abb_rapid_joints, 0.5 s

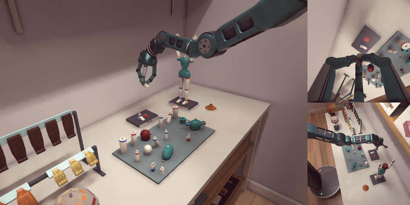R joints 9 51 44 21 -48 164, 730 -49 218, 16 17 -97, -99 -3 -16, 13, tips 0 -14 150, 15 8 152, -12 7 152. Torso joints 757. Base. Camera -10 674 596, 61 -66 -44, -74 -67 -2
MoveAbsJ [9.4,51.2,43.5,21.3,-48.4,164.1], vmax, fine, tool0;
g_MoveTo 13.3;
Set_thumb [0.0,-13.7,150.3];
Set_index [14.5,8.4,151.7];
Set_middle [-12.4,7.2,151.5];
Set_torso [756.5];
Set_base [0.0,0.0,0.0];

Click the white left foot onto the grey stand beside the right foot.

MoveAbsJ [9.4,51.0,43.2,21.6,-48.0,163.8], vmax, fine, tool0;
g_MoveTo 0.0;
Set_thumb [0.0,2.3,141.3];
Set_index [-14.4,-6.6,130.7];
Set_middle [14.6,-3.8,133.6];
Set_torso [712.9];
